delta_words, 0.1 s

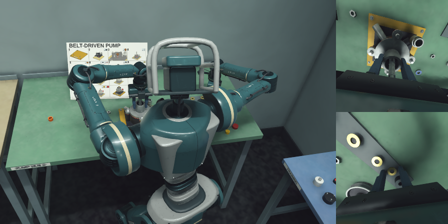R 317 1062 1296, 0 100 1, 30 -1 95, 35. L -67 972 1084, 0 100 -1, 98 0 22, 46. Base. Camera 1082, 5 68 73, 100 -7 0

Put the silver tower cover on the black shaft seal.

R down 3 L down 2 tipaway 0 open 15 B500500500
